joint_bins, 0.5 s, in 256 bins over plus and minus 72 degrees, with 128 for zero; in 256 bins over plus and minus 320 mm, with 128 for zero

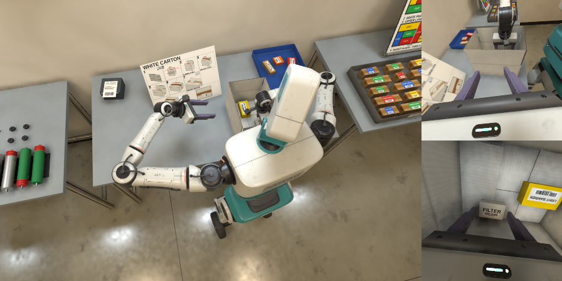R joints 79 44 -96 127 -104 94 5, 326 -194 48, -3 -17 -98, 98 -19 0, 91. L joints 95 70 -92 119 -47 51 -51, 401 101 257, 5 -82 -58, -100 -6 0, 70. Torso joints 401. Base. Camera -183 350 1264, 39 -17 -91, -39 -92 1

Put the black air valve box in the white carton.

159 120 138 121 162 140 127 181 126 128 131 128 127 129 129 140 127 128 128 128
